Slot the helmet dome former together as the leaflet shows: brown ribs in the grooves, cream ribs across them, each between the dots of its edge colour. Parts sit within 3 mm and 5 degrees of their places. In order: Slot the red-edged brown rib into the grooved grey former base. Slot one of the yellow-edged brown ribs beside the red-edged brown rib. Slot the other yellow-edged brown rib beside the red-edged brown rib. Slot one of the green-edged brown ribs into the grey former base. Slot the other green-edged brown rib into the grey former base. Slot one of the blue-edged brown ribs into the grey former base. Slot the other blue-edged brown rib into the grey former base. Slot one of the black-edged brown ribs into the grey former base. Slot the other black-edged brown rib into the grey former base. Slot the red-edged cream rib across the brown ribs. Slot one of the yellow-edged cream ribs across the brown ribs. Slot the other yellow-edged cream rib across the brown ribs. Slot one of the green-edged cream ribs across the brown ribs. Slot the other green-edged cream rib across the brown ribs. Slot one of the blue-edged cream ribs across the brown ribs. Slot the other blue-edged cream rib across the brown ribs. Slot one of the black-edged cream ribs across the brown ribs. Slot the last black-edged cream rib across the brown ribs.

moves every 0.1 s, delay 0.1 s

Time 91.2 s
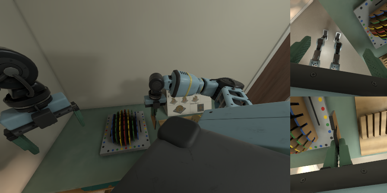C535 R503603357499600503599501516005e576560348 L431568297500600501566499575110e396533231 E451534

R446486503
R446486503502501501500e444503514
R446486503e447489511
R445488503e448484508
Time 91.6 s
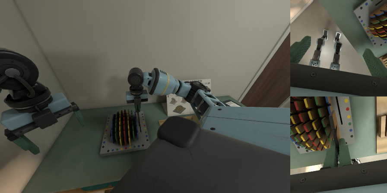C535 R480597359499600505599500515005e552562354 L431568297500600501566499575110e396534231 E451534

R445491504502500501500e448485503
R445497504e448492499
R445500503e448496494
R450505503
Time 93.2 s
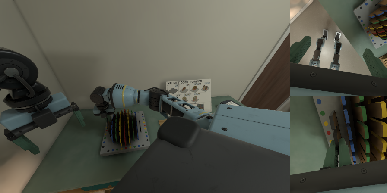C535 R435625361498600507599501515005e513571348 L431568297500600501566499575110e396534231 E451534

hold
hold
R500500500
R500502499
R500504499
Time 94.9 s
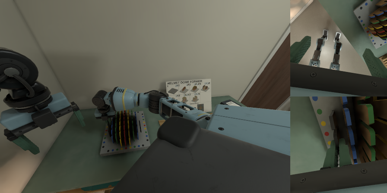C535 R435631361499600501599501515005e512574347 L431568297500600501566499575110e396534231 E451534

R500505500
R500505500
R500504500
hold
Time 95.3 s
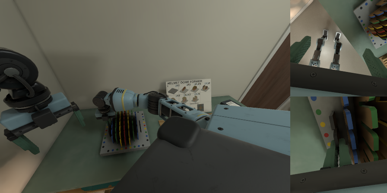C535 R435633361499600500599501515005e512574346 L431568297500600501566499575110e396534231 E451534

R500501500
hold
hold
R500500500500500500510
R500500500500500500508
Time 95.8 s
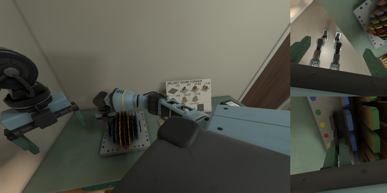C535 R435633361499600500599501515006e512575346 L431568297500600501566499575110e396534231 E451534

hold
hold
R500498500500500500503
R500493500
R500485501
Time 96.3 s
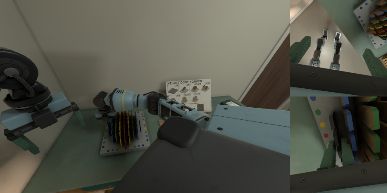C535 R435633361499600500599501515016e512574346 L431568297500600501566499575110e396534231 E451534

R500475501
R502467500
R506465499e508483507
R514471499
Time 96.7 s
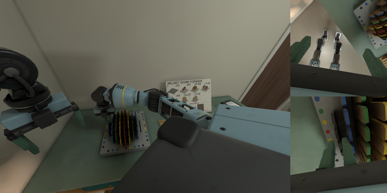C535 R436621361499600500599501515016e514569348 L431568297500600501566499575110e396534231 E451534

R523480500
R533488500
R542493499
R550496498
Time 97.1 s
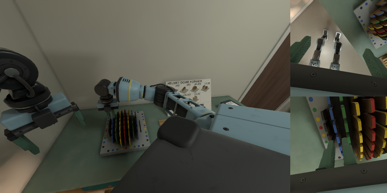C535 R450613361499600501599501515016e527567353 L431568297500600501566499575110e396534231 E451534

R554499498
R555501499
R556504499e555493500
R556505499e556490496
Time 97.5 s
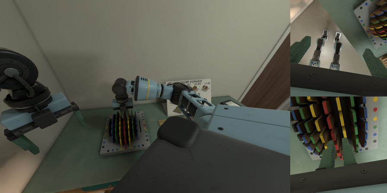C535 R473613360499600501599501516016e551566354 L431568297500600501566499575110e396534231 E451534

R556504498
R556504498
R556505498
R554505499
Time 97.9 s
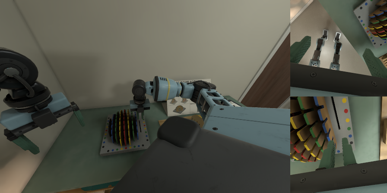C535 R494615360499600501599501515016e575560349 L431568297500600501566499575110e396534231 E451534

R555504499
R555504498499499499500
R555504498
R555505499
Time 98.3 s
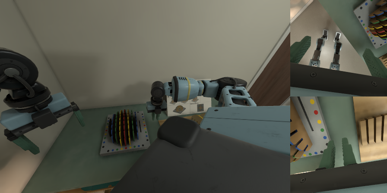C535 R521617359500600500599500516016e594549338 L431568297500600501566499575110e396534231 E451534

R556504499
R556504499e532473464
R555504498
R555505499
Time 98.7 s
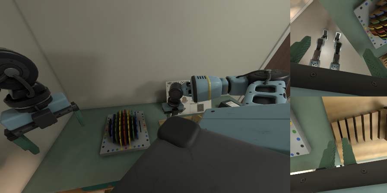C535 R542619359500600500599500517016e608537323 L431568297500600501566499575110e396534231 E451534

R555505499
R552504499
R548504499e512487472
R541505499
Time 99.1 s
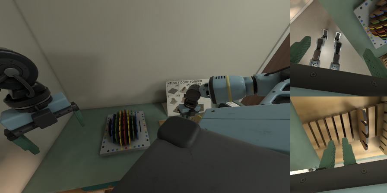C535 R565621358500600500599500517016e614529310 L431568297500600501566499575110e396534231 E451534

R531507499
R521508500
R511509500
R504507500
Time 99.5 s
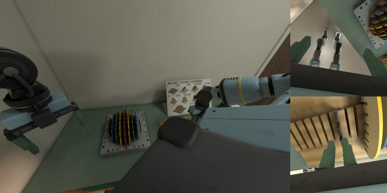C535 R577624358500600500599500517016e616527306 L431568297500600501566499575110e396534231 E451534

hold
hold
hold
R499502500
R498505500
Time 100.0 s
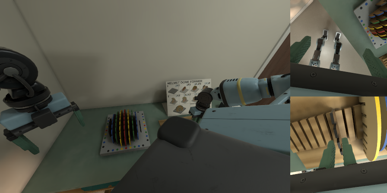C535 R577626358500600500599500517016e616527306 L431568297500600501566499575110e396534231 E451534

R499510500
R499514500
R499516500
R500515500
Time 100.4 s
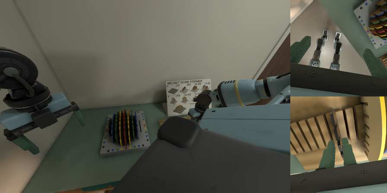C535 R577630358500600500599500517016e615529309 L431568297500600501566499575110e396534231 E451534

R500510501
R500506500
R500503500
hold
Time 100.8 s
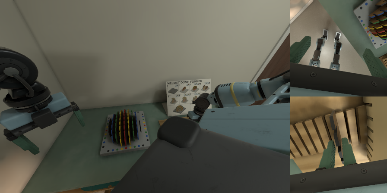C535 R577634358500600500599500517016e614530311 L431568297500600501566499575110e396534231 E451534

hold
R500500500500500500484
hold
hold
hold
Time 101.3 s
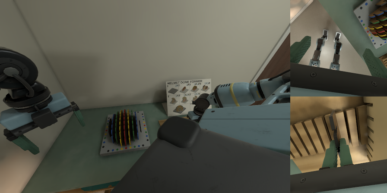C535 R577634358500600500599500517005e614530311 L431568297500600501566499575110e397534231 E451534

R500499500
R500495500
R500489500
R499480500e505496489
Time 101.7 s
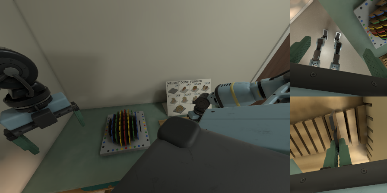C535 R577632358500600500599500517005e615529310 L431568297500600501566499575110e396534231 E451534

R498473500
R493472501
R486475502
R477482503
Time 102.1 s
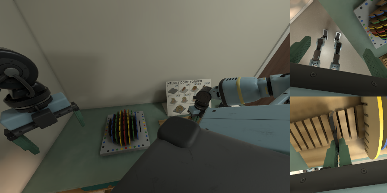C535 R573621358500600500599500517005e616527306 L431568297500600501566499575110e396534231 E451534

R469490504
R459497506501500501500
R451500507
R448500507502500500500e485523533
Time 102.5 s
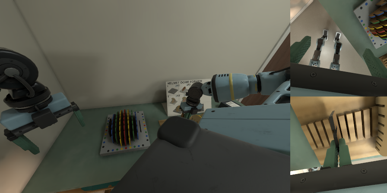C535 R557618361499600501599500516005e612531316 L431568297500600501566499575110e396534231 E451534

R447500507
R446500507502500501500
R446501507
R446501507502500501500
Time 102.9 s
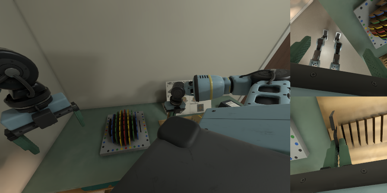C535 R534619364499600503599500516005e602543331 L431568298500600501566499575110e396534231 E451534

R447501507
R446500507502500500500
R447500507
R447500507502501501500
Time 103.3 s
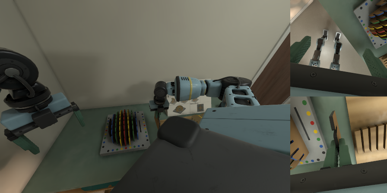C535 R511619367499600505599500516005e586556344 L431568298500600501566499575110e396534231 E451534

R449501507
R454503506e458517516
R461506505
R473511503
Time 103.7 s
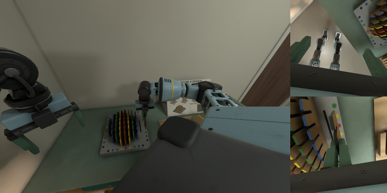C535 R491620369498600506599501515005e568564351 L431568297500600501566499575110e397534231 E451534

R484515502
R493514501
R498510500
R500505500
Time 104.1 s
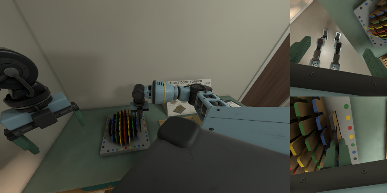C535 R486625370498600507599501515005e564567351 L431568297500600501566499575110e396534231 E451534

hold
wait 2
R500502500
R500504500501500499500
R501505500
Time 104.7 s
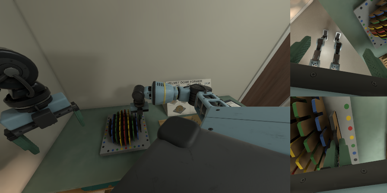C535 R486626370498600507599501515005e563567351 L431568297500600501566499575110e396534231 E451534

R501505500
R501505499
R500504497
R501503496
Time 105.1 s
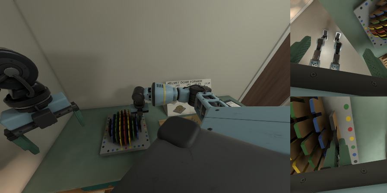C535 R487629369499600507599500515005e564568351 L431568297500600501566499575110e396534231 E451534

R501501496499500500500
R500502499498500500500
R500504500496499499500
R500505501495500499500
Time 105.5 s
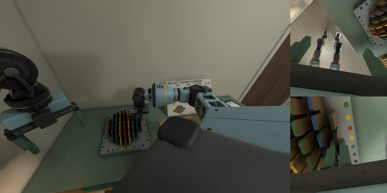C535 R487629369498600506599501515005e563568351 L431568297500600501566499575110e396534231 E451534

R500505501495500499500
R500505501496500499500
R500505500
R500505500
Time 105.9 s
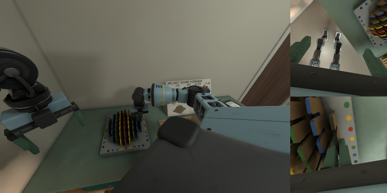C535 R487632370499600501599501515005e562569351 L431568297500600501566499575110e396534231 E451534

R500505500
R500504500
R500502500
R500501500
